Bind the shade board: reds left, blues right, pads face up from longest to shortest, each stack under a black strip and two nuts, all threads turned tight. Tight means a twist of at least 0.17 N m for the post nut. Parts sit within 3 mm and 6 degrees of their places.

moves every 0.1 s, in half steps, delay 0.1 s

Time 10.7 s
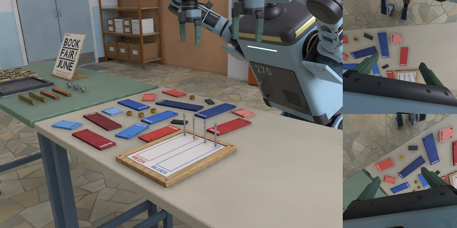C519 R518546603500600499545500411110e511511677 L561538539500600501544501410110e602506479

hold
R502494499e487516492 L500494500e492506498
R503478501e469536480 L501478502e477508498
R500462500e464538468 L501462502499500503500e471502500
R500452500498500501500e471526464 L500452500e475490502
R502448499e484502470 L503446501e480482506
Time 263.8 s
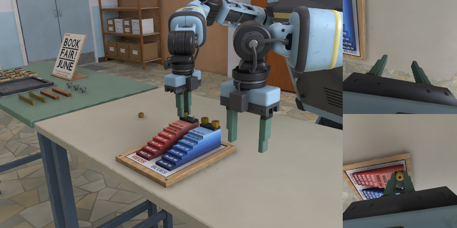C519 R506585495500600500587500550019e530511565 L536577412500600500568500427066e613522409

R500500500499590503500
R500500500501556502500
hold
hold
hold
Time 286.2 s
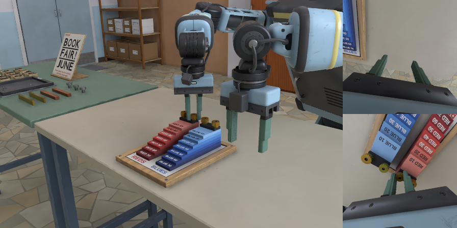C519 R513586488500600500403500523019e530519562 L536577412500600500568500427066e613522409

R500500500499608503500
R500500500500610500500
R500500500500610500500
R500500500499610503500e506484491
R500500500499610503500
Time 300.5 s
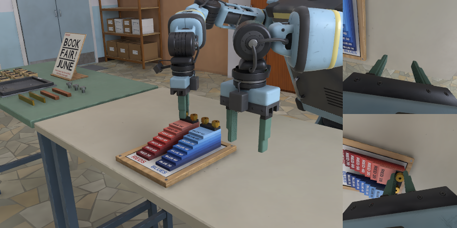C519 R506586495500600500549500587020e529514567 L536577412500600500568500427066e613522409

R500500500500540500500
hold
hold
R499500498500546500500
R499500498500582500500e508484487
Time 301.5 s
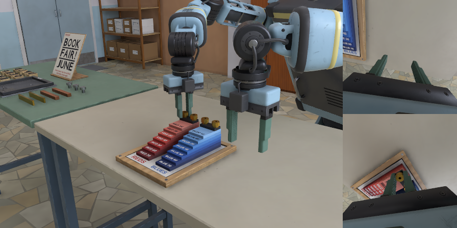C519 R506586495500600500593500537020e530511565 L536577412500600500568500427066e613522409

R497500499498500501510
R497500499498500501507
hold
R500500500
R500498500500492500500
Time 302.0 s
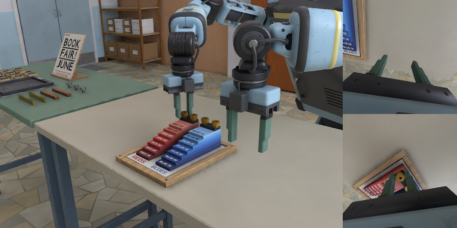C519 R506586495500600500593500537027e530511565 L536577412500600500568500427066e613522409

R500490500502456499500
R500482500502416499500
R500482500500396500500
R503486501502394499500
R505492497502394499500
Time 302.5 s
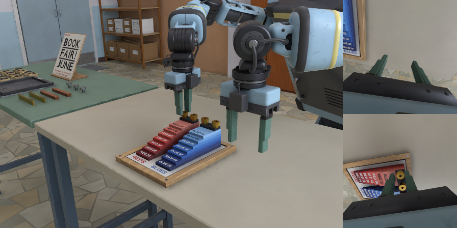C519 R506583495500600500552500585027e529513566 L536577412500600500568500427066e613522409

R508496490500394500500
R513498484502394499500
R520500479502394499500
R522500476501394497500
R520500477501394497500
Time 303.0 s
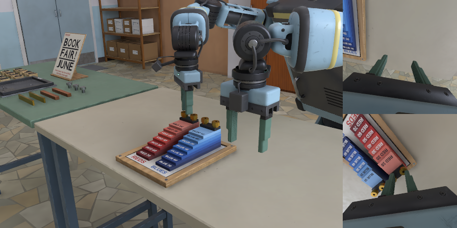C519 R509582491500600500456499590027e530516564 L536577412500600500568500427066e613522409

R515500483500394500500
R511500488500392500500e503504493
R507508493501394497500e502508496
R503516498501394497500
R500520500500392500500
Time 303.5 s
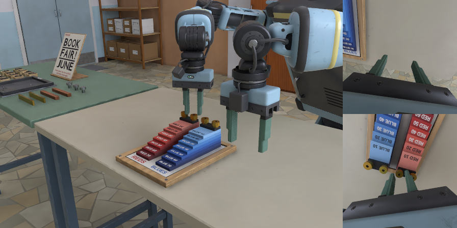C519 R513583488500600500401500510027e530520562 L536576412500600500568500427066e613522409

R498518501500400500500
R500510500500438500500
R500504500500478500473
hold
hold
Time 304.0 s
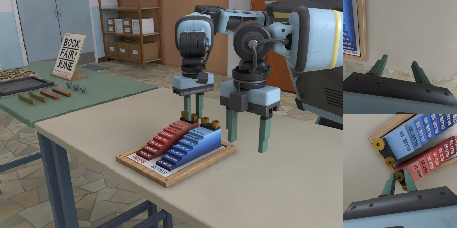C519 R513586488499600500412500453019e529522562 L536577412500600500568500427066e613522409

hold
R500500500500508500500
R500500500500542500500
R500500500500578500500
R500500500498594501500
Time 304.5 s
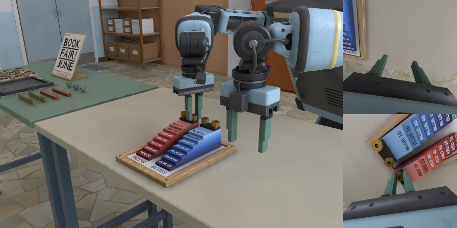C519 R513586488500600500402500482019e530522562 L536577412500600500568500427066e613522409

R500500500498598501500
R500500500498596501500e502486496
R498500501501596502500
R498500501501598502500
R498500501499600503500
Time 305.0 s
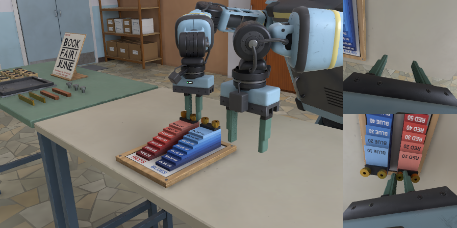C519 R513586488500600500420500559019e530519561 L536577412500600500568500427066e613522409

R498500501499598503500
R498500501498600501500
R497500499498600501500
R498500501501598502500e507484493
R498500501501598502500
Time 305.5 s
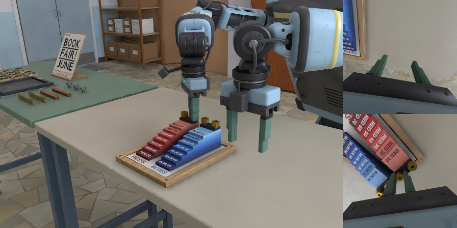C519 R513586488500600500508500600020e531516561 L536577412500600500568500427066e613522409

R500500500501592502500
R501500502500558500500
hold
R500500500500504500500
hold
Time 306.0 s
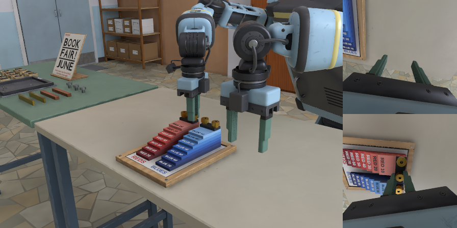C519 R513586488500600500550500587020e532515560 L536577412500600500568500427066e613522409

hold
R500500500500500500510
R500500500500500500508
hold
hold
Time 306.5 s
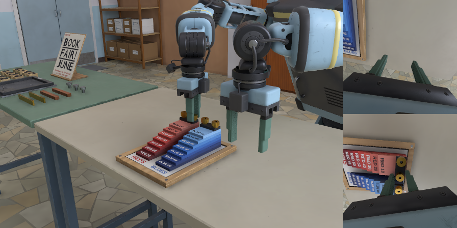C519 R512586488500600500550500587028e532515560 L536577412500600500568500427066e613522409

R500498500
R500486500
R498472501
R490454514
R480442531
